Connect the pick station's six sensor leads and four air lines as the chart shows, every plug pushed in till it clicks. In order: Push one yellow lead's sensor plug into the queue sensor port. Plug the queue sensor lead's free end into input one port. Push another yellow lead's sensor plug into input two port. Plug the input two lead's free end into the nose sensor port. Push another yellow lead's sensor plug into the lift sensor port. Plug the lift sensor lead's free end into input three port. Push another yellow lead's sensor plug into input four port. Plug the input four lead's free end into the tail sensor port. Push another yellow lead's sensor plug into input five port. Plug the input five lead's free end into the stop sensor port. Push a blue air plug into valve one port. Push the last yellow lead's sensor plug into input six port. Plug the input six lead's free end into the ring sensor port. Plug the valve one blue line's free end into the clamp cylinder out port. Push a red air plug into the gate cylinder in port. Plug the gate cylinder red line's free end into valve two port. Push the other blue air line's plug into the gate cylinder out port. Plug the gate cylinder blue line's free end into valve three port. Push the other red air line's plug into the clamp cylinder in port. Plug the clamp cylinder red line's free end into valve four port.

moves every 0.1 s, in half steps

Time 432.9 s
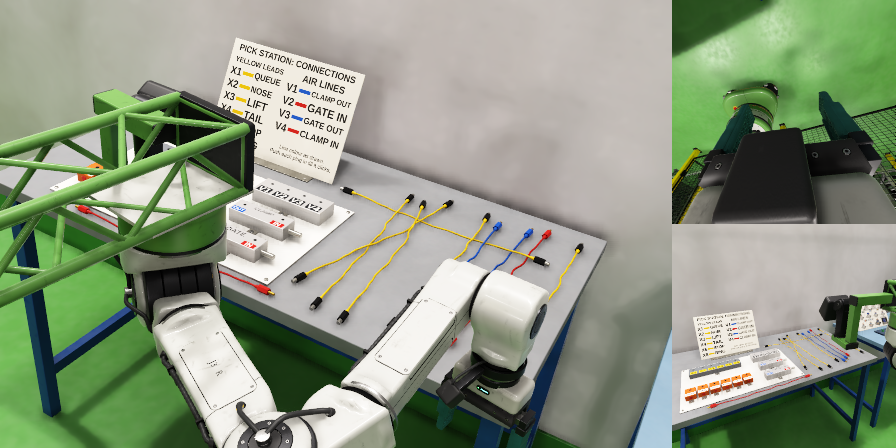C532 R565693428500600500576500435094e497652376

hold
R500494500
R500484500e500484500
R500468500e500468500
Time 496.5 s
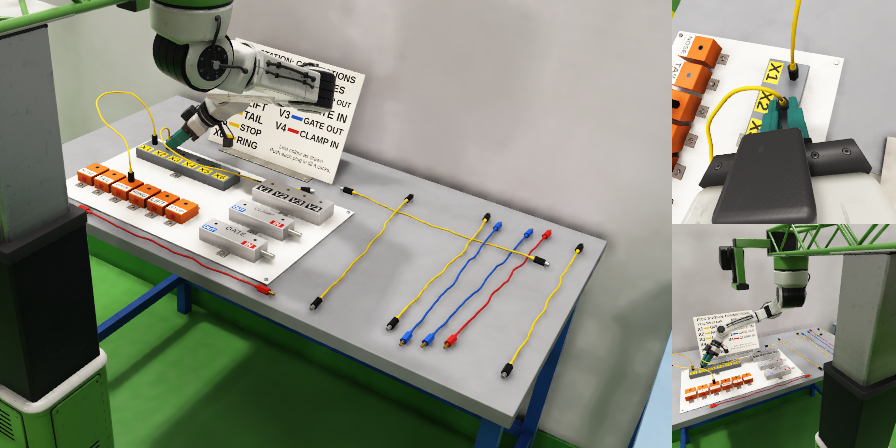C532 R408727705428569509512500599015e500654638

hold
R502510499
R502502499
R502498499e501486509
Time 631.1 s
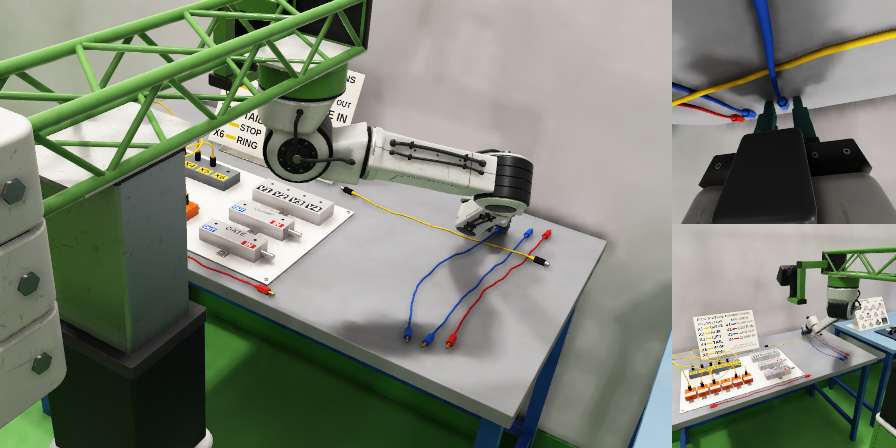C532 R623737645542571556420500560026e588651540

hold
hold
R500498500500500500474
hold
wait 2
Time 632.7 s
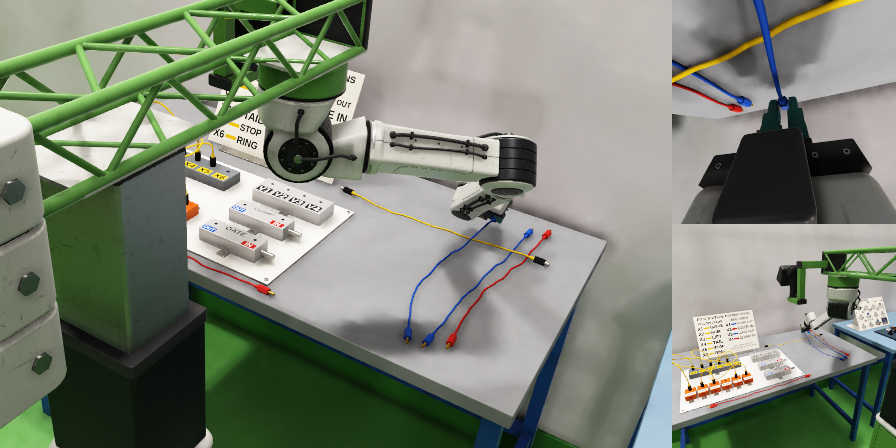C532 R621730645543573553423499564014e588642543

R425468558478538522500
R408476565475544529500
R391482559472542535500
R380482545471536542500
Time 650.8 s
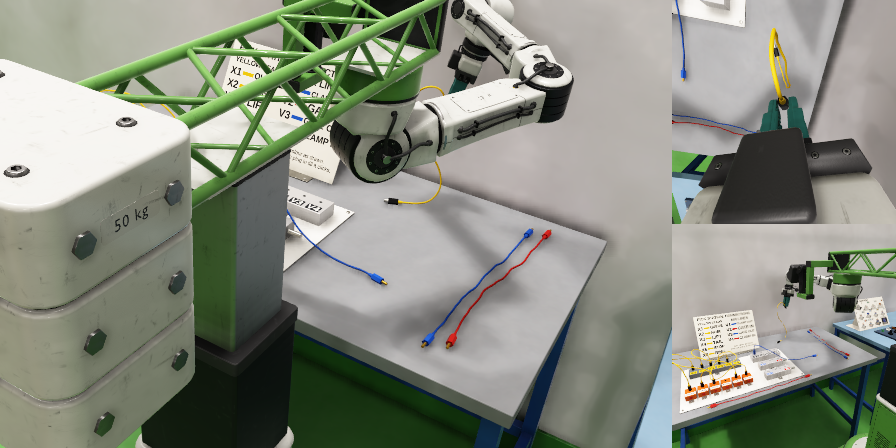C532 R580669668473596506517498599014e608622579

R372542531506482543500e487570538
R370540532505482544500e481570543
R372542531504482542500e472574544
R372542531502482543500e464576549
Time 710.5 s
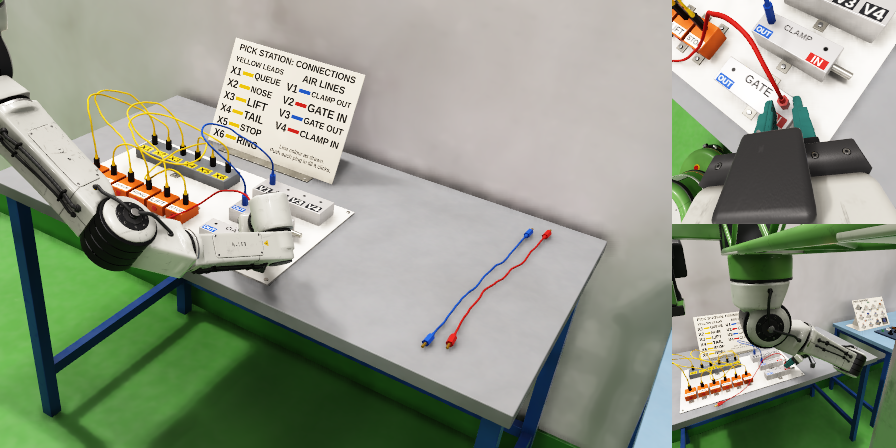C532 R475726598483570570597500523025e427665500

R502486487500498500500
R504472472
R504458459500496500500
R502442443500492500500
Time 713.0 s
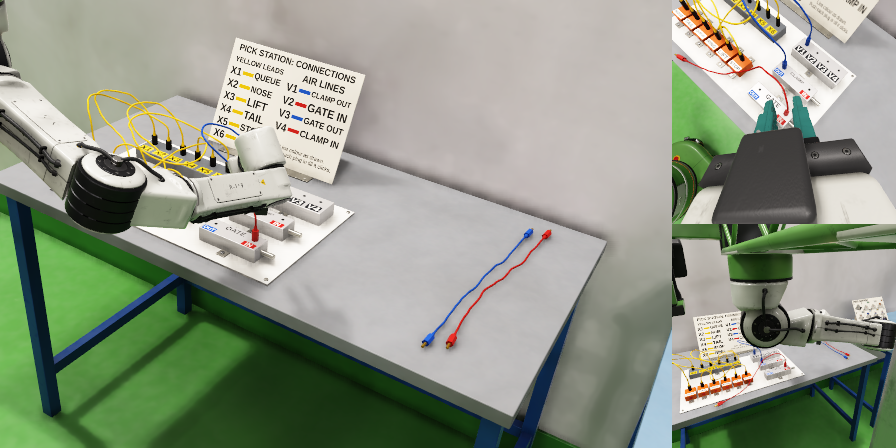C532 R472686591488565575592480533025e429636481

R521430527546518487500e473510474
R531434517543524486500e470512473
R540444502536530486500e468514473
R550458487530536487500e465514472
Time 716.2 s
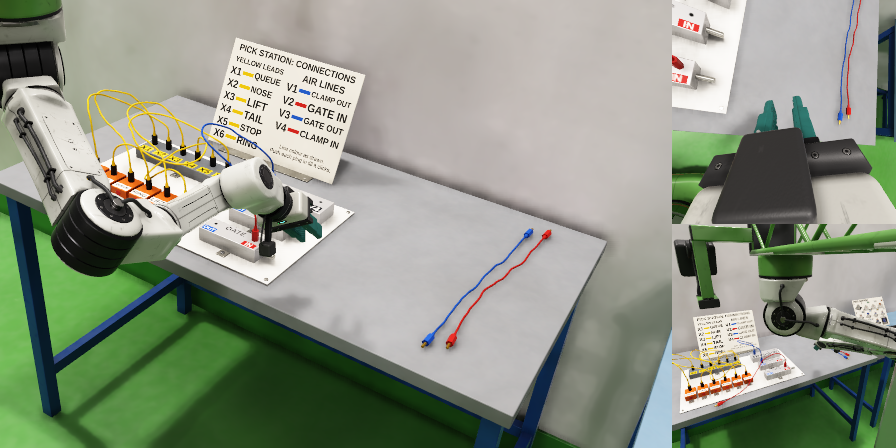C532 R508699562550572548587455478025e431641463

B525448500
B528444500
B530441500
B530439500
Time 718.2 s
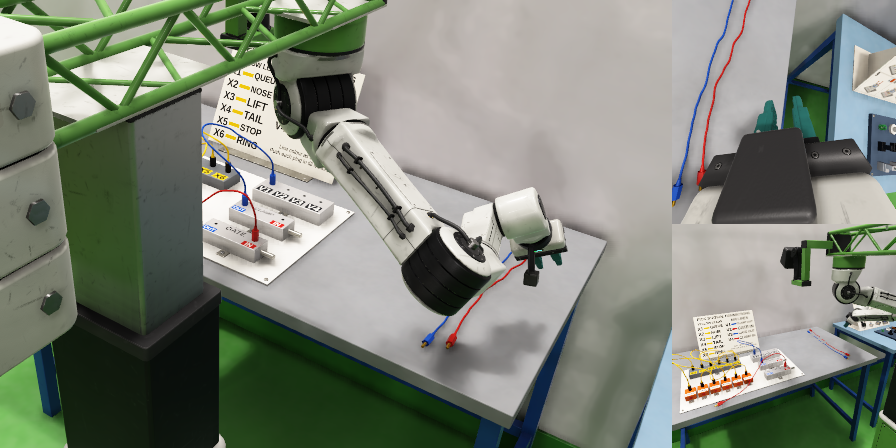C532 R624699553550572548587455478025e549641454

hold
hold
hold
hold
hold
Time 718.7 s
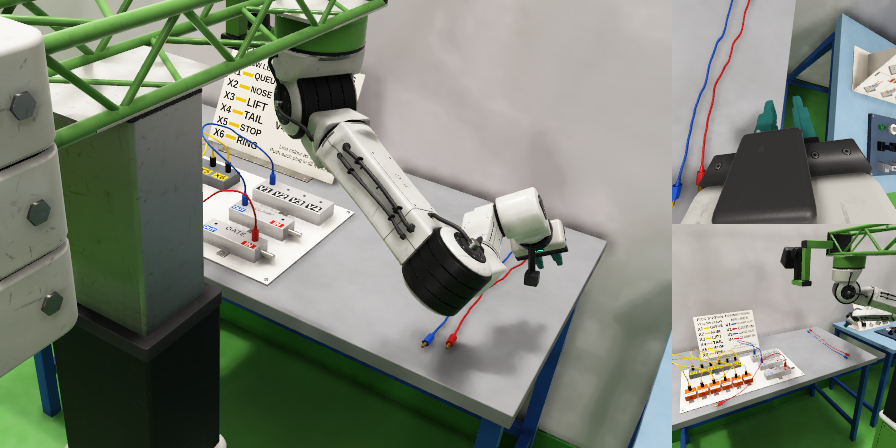C532 R623699553550572548587455478025e549641454

R499498510
R496496525498502501500
R492494549498504501500
R489490572496504500500
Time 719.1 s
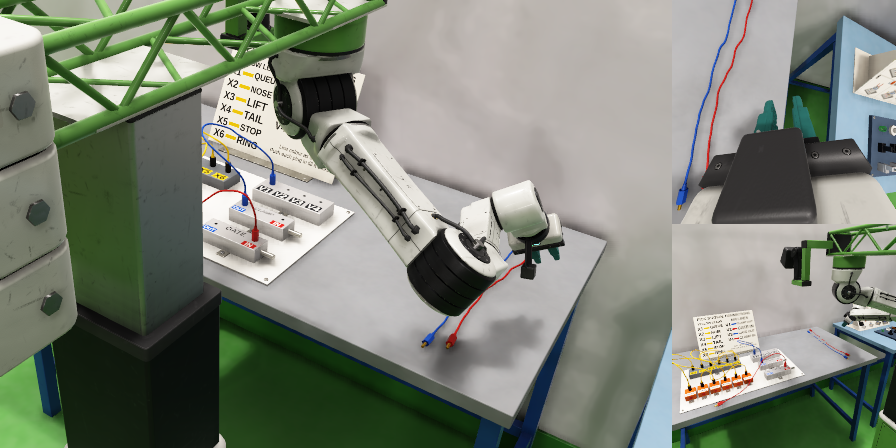C532 R623698559550573547586455477025e552643457

R485488597494506501500
R483484617494508501500
R478484624494508501500
R476482621492504502500e585508610
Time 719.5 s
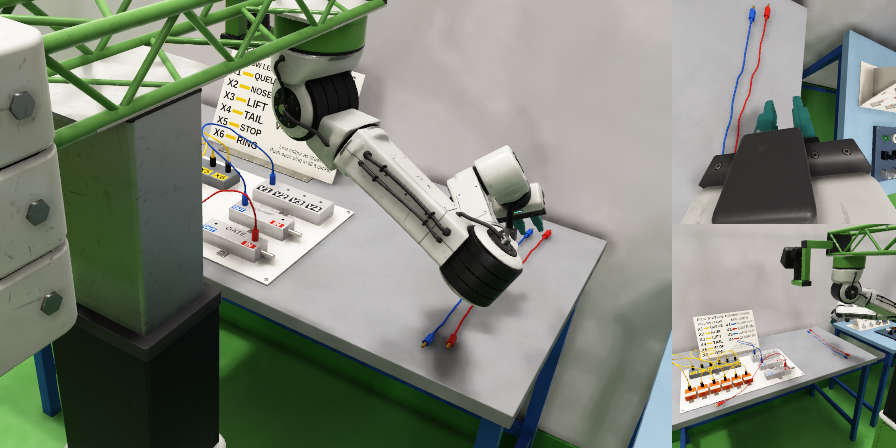C532 R619696582551575541586455475025e568650475

R468482604492492502500e570488591
R459480584494478501500e550476566
R445482557494462501500
R436482537494446501500
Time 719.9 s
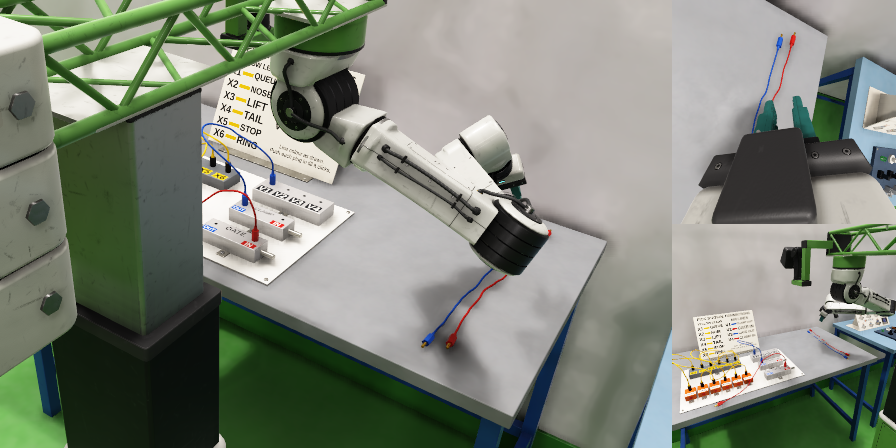C532 R612692599546578543588455486025e579646489

R428482516494434501500
R424480505494428501500
R423480499494424501500
R421482500495422499500e516382495
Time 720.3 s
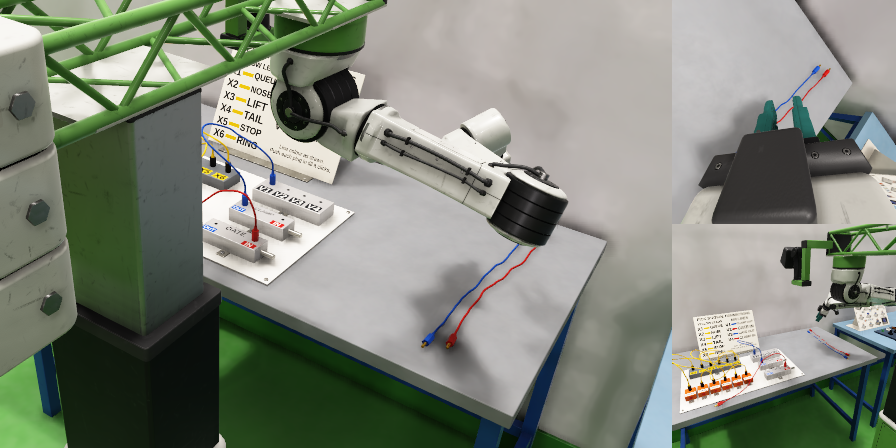C532 R594688603518581556582456537025e582629485

R421482500495422499500
R421480500495424499500
R421480500496424498500
R421482500495424496500
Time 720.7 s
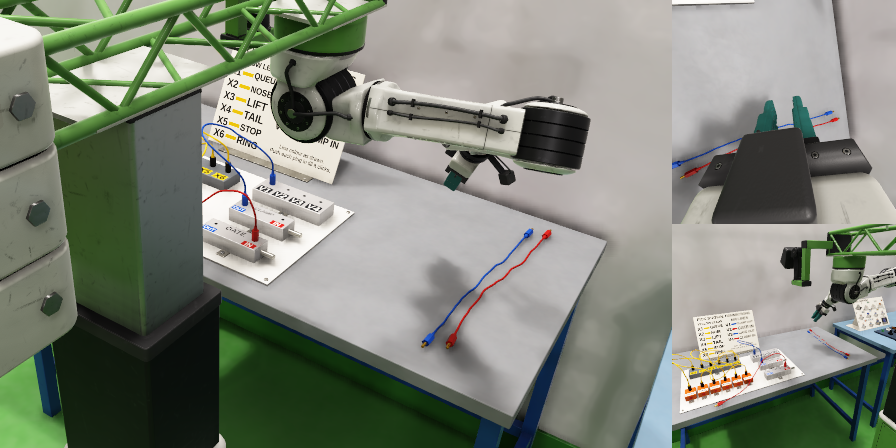C532 R578684603488583554548457576025e586602492

R421480500497424495500e508412569
R421480500497422495500e510460550
R421480500497422495500e515498545
R421482500498422497500e517514545
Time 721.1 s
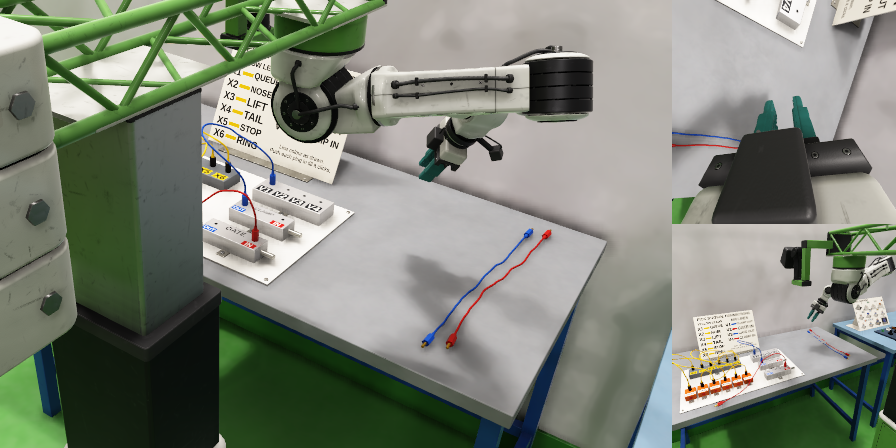C532 R561680603465585539498458591025e588591504

R419482501500424496500e519516552
R421480500501424495500e517514557
R421480500501424495500e515512570
R422482502501424495500e514512580
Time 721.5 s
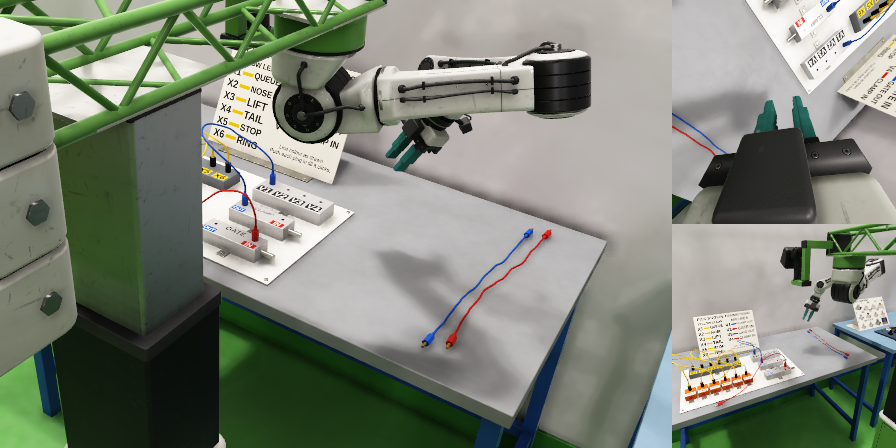C532 R544677603453587516448459575025e591594516

R422482502503424494500e509506587
R424482501504424495500e505506592
R423482499502426496500e500504595
R422482502505426497500e494502601
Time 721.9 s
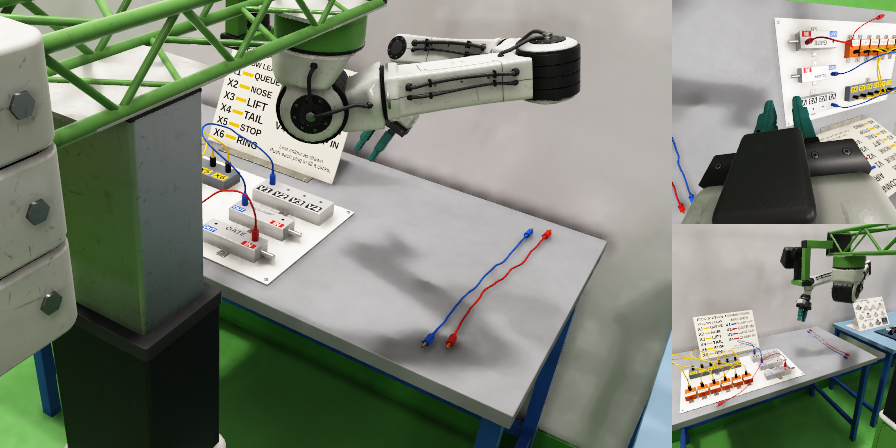C532 R528673603455589492415460535025e593595535

R421482500505426497500e487502605
R424482501505426497500e479502610
R422482502506426499500e473506608
R422482502505426501500e464502609
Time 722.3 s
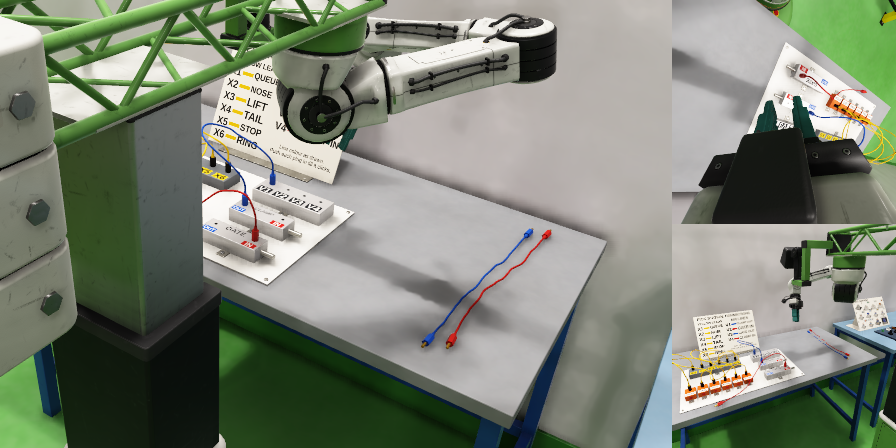C532 R514670603465590475408462489025e588596558

R423482499505424501500e455500610
R424482501507424500500e447498607
R422482502505426501500e439500605
R422482502505428504500e430504601
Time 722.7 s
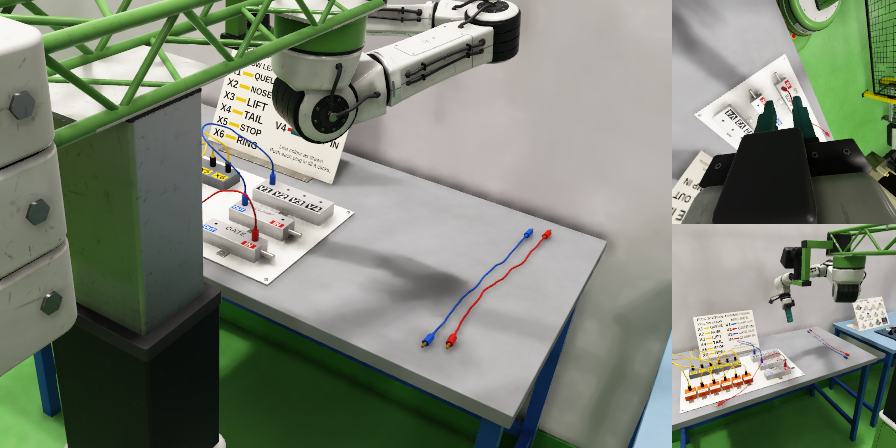C532 R495665604484592464433463435025e577596582

R422484502505430504500e426508595
R420490503507432505500e421510588
R414504508511444510500e428520575
R409520511511458515500e431528564
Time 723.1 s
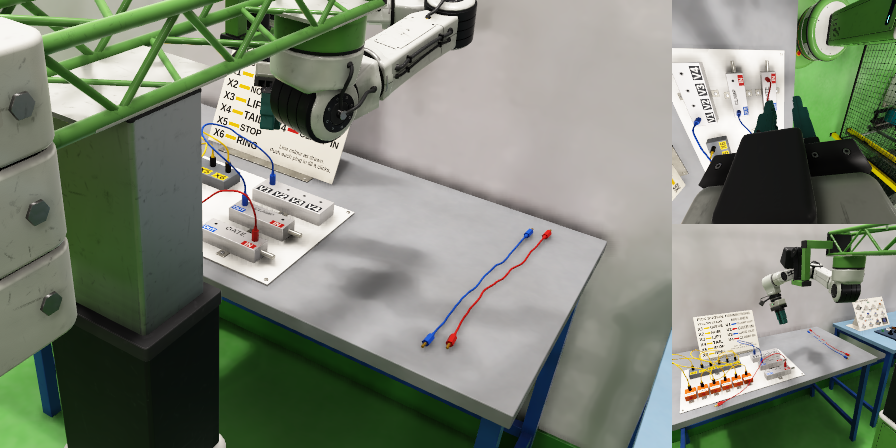C532 R478664605498594465473465410025e560598600

R405540516512474521500e444546551
R400556519515488526500e456558540
R396568524519500528500e459572533
R392574526520506530500
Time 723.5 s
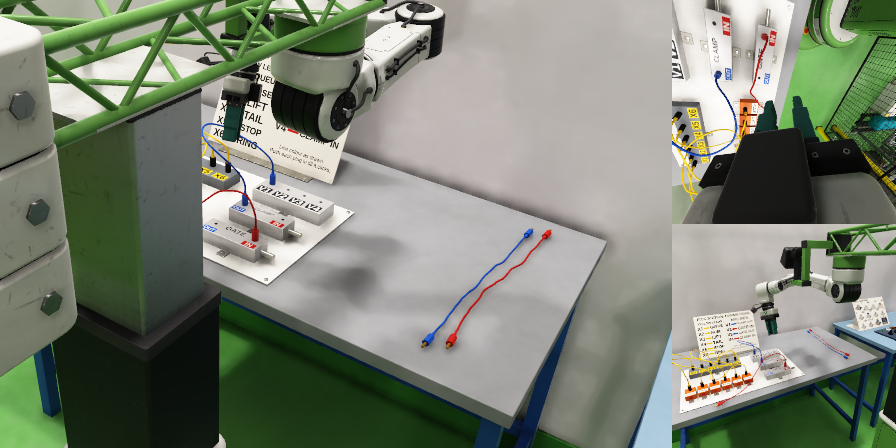C532 R456675608486596474490472404025e549610610

R391576527518508531500e464584521
R391576527518510531500e461586516
R391576527519510533500e457594509
R392576526519512533500
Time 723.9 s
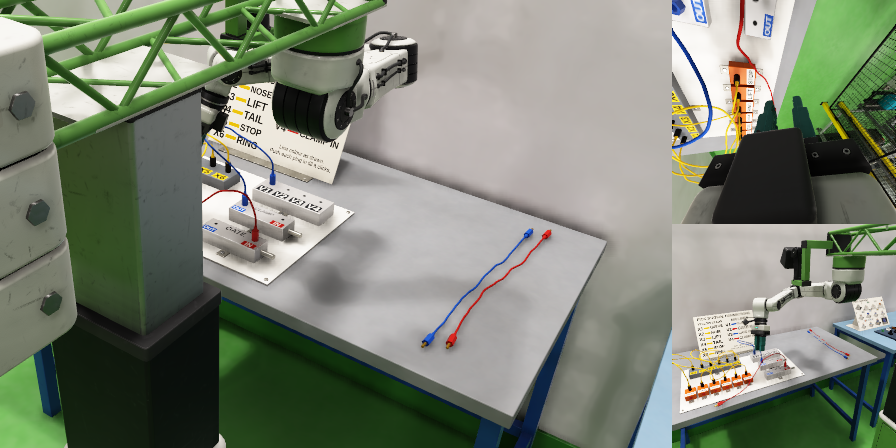C532 R433691614464593487490483402025e539628614

R392576526519512533500
R392574526520514530500
R392574526520514530500
R395574527518514531500
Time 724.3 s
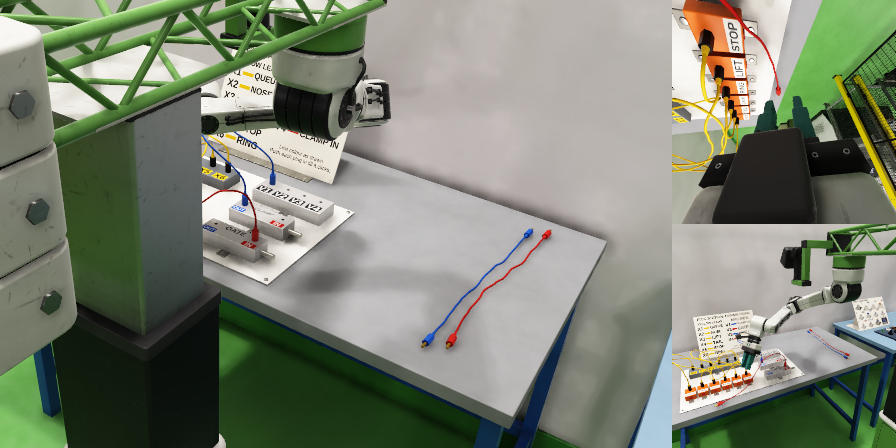C532 R413705619447585501486492401025e528651612

R407568524516512528500
R424556521513512522500
R446540515510510517500
R465528511507506512500
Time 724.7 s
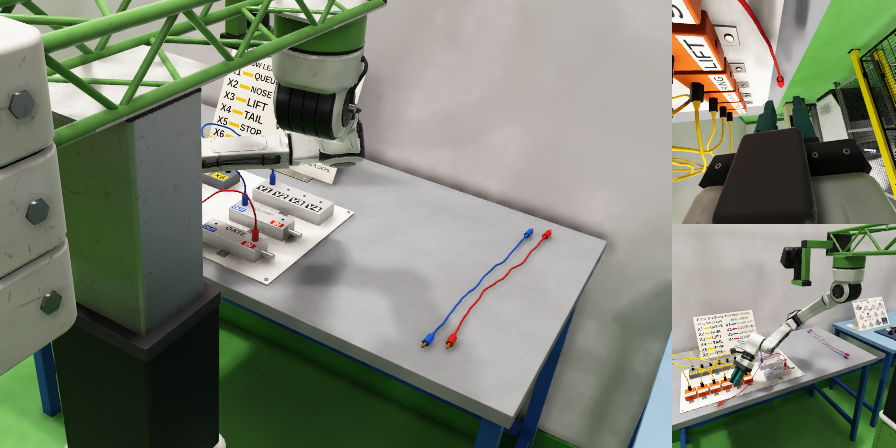C532 R393719623433573514479499402025e517669604

R482514508504504507500
R491504505
hold
hold
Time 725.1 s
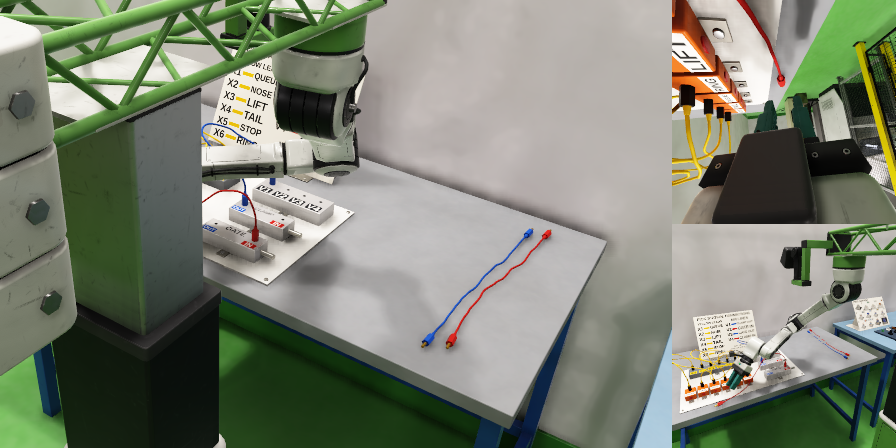C532 R390721624431571516477500403025e515672602

hold
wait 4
R503500498
hold
hold
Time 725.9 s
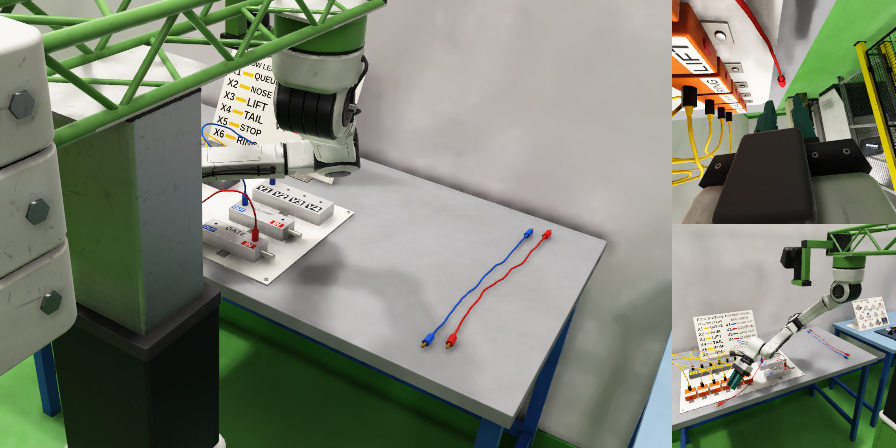C532 R391721624431571516477500403025e515673602

hold
R492504502
R484512505500502500500
R468522509499504498500e463518492
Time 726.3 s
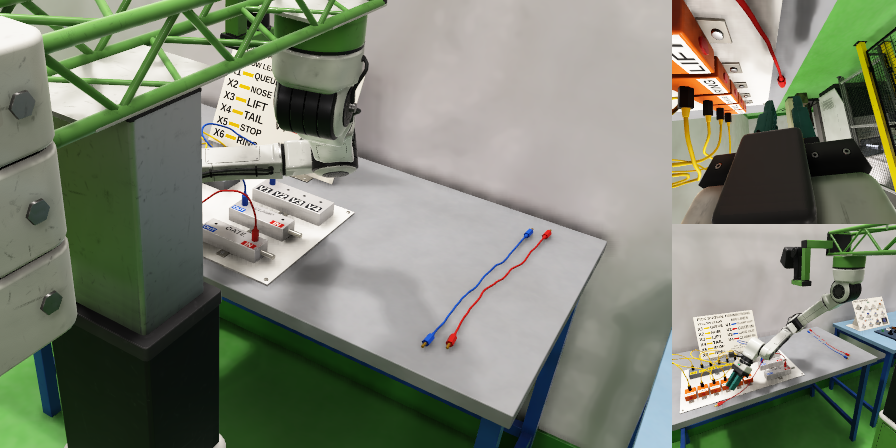C532 R389723625431571517476500403025e514673602

R456532512499506498500e448520491
R453540514499508498500
R455540515
R467536510502504499500
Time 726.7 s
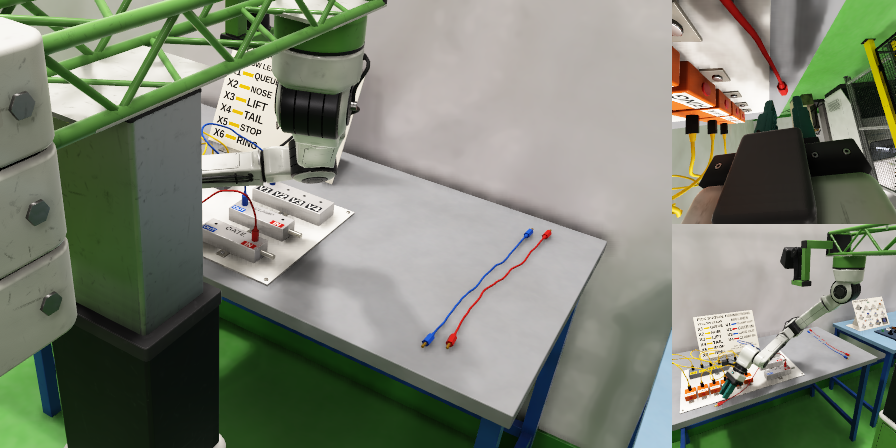C532 R380730627433572519472499404025e502676600

R480528505502504499500
R492520502
R496512500
R496506493
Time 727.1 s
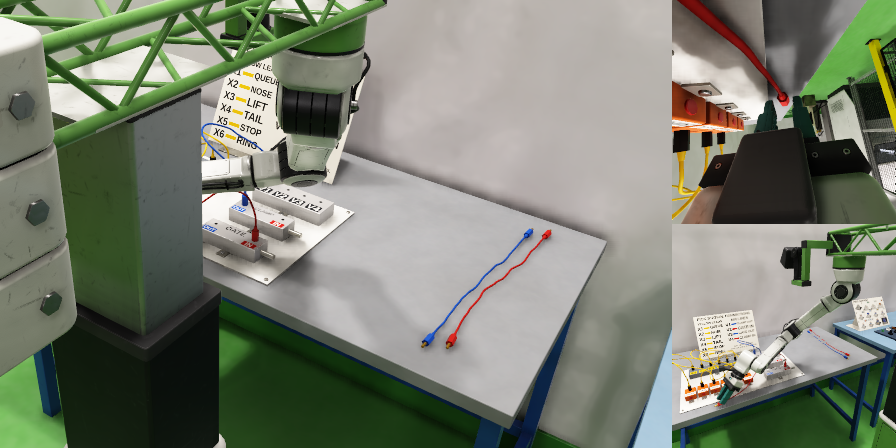C532 R377735628434572520471500404025e498678598

R496500486
R496500486
R497504490
R497506495
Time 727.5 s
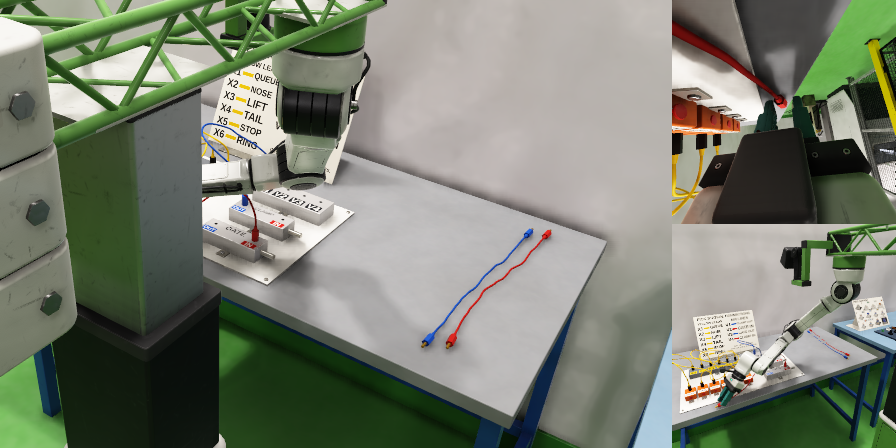C532 R376736626434572520471500404025e497679597

R499506498
hold
hold
hold
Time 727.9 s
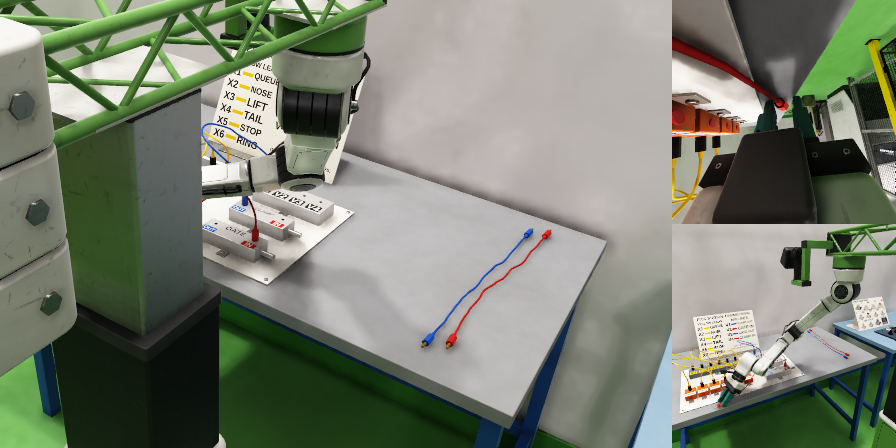C532 R376737625434572521471500404025e497680597

R497500499
R496500500500500500474
hold
hold
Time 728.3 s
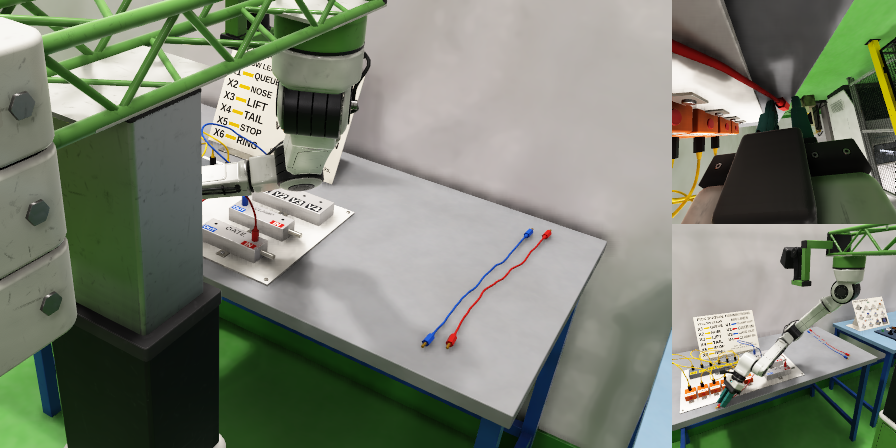C532 R375737625434572520471500404018e496679597

hold
hold
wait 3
R502492499
R504482500
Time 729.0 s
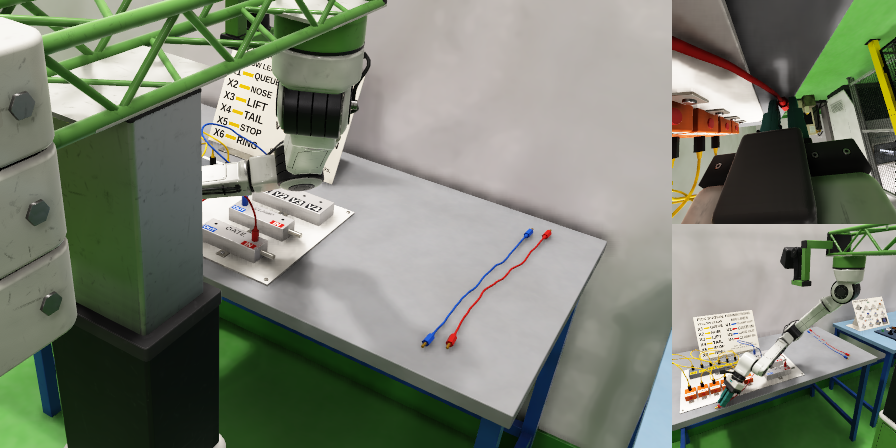C532 R375737626434572520471500404014e497679597

R511464498499504498500
R520448498497508495500
R534428499496518489500
R547414498493528481500e514476520
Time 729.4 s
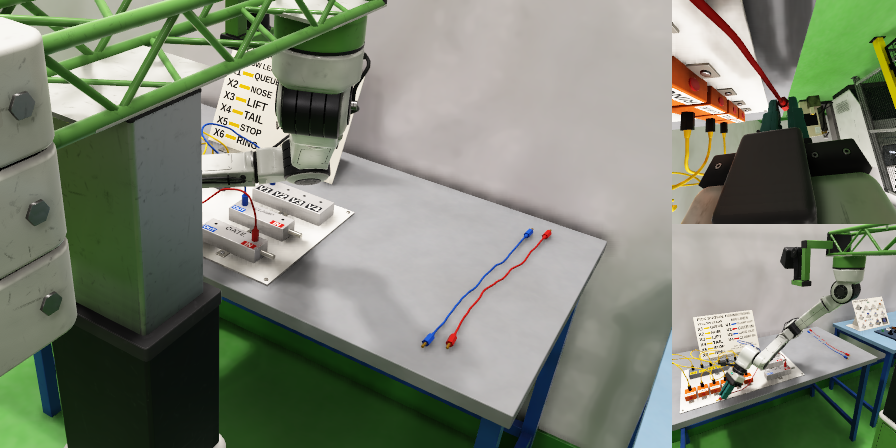C532 R380726625438575523464500407014e500676600

R564402499488538472500e503468526
R576398499484546468500e492458535
R582396498478554466500
R587396498473556465500
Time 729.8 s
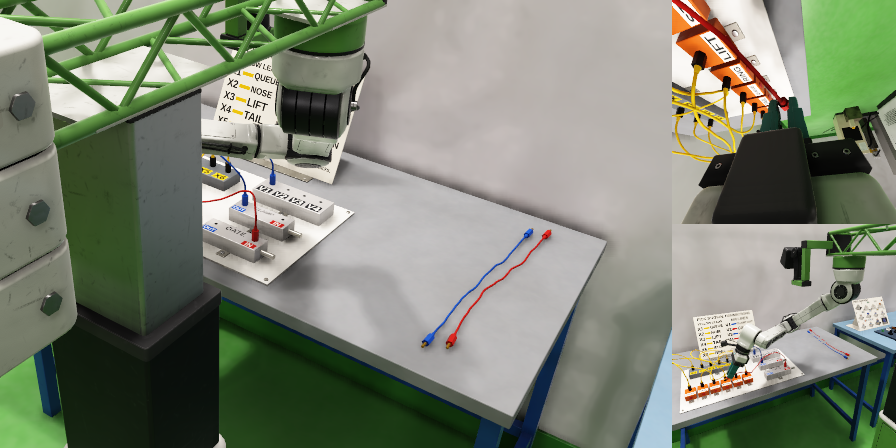C532 R395705625464588530436500423014e500669606

R590396499469556467500e479436540
R590400499467558471500e498406552
R595410500467560475500e527380558
R605420501466560481500e555370551
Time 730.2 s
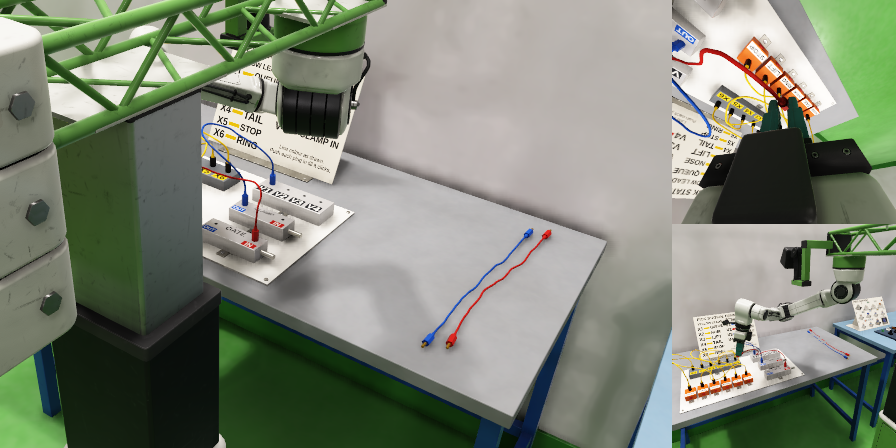C532 R414684625493598518411502455014e501651616

R616436504466562485500e587376535
R621450505466564490500e605380517
R630464508466566494500e628384497
R632470508467566499500e636424476
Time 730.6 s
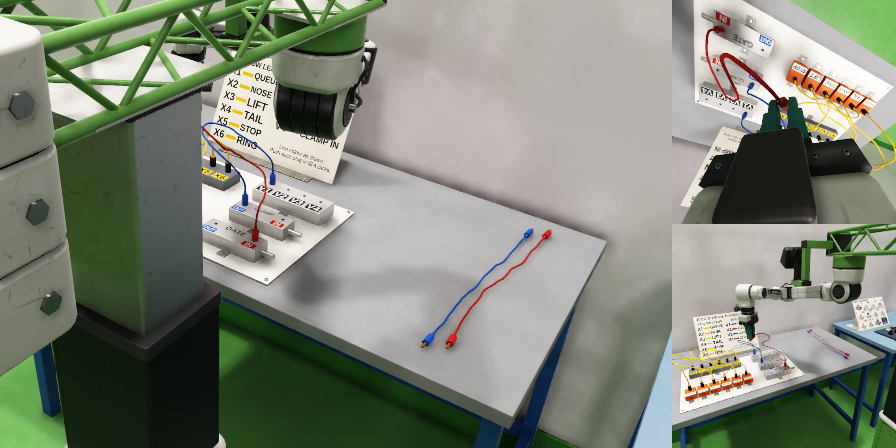C532 R440673626503600495400503499014e523626620

R635472509467568503500e637470457
R633474510469568507500e635500442
R633474510471566510500e630514429
R633474510473566513500e624518416
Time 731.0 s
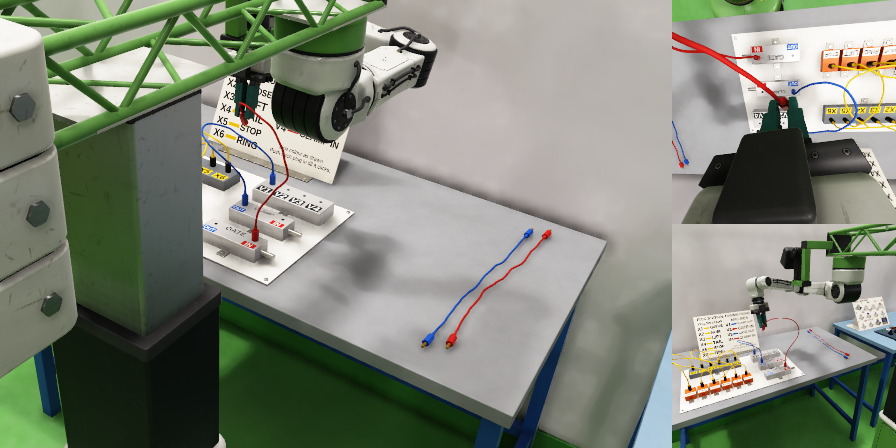C532 R468668629491596475411504545014e551623609

R633476510474566515500e617516406
R630480512476566519500e605518399
R618492519480566521500
R606508531484566523500
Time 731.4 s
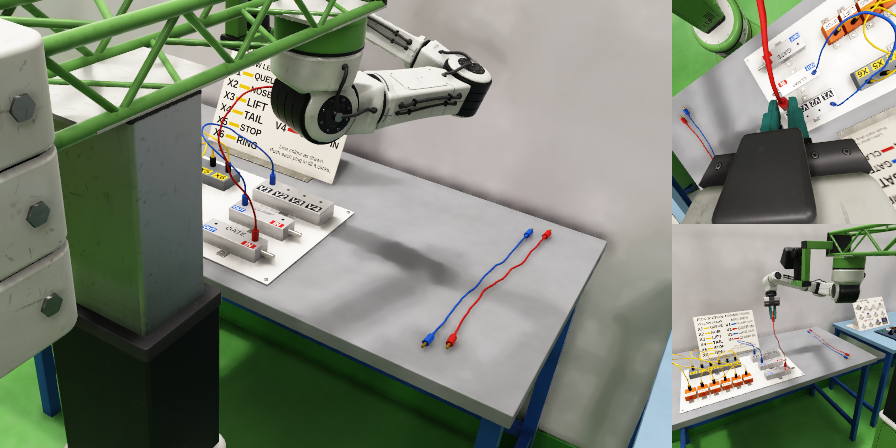C532 R495664632464588470442504581014e574628587

R586532545486568524500
R570552556491568524500
R550572566495566524500
R531584570499562522500
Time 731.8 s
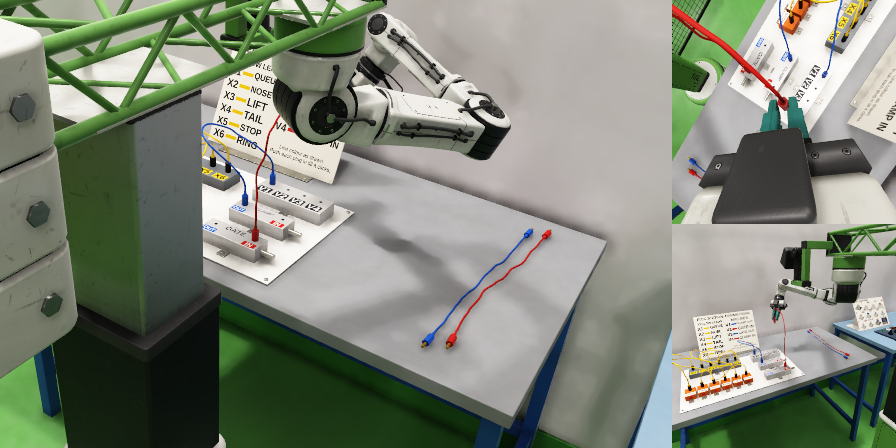C532 R511674643437577488487505599014e580643572

R509588562501552518500
R488584551503540512500
R463580536502526508500
R443578526502514503500
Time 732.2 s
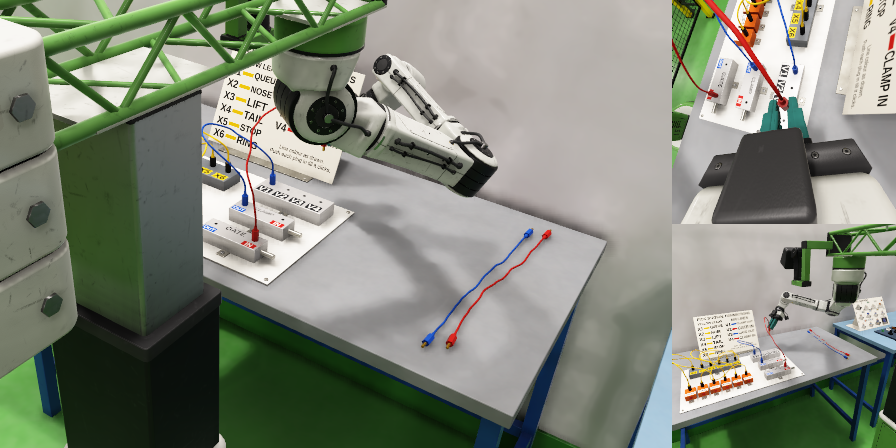C532 R511690653429570507515505599014e575659567

R433576516503506501500e463542512
R434574511e464536514
R444568507e467532515
R459560505
